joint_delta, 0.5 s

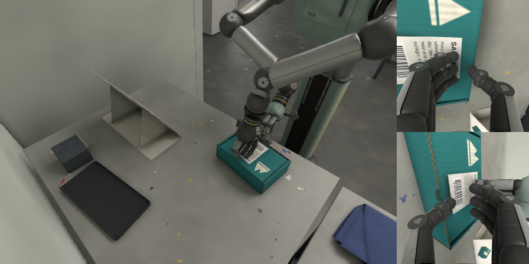R joints 73 6 -115 102 -29 -72 145, 522 115 912, 78 25 -58, 59 3 81, 22, tips 0 -21 145, 23 19 147, 0 19 147, -23 19 147. L joints 95 15 -125 75 -53 2 -24, 644 119 896, 20 1 -98, 98 4 20, 13, tips 0 16 145, 23 -15 147, 0 -15 147, -23 -15 147. Torso joints 815. Base. Camera 1092 488 1583, -40 -58 -71, -81 59 -3

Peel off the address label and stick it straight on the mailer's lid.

R501499498495503505499499t500500500i500500500m500500500r500501500 L491500496494510495495503t500500500i500498501m500498501r500498501 B500500500
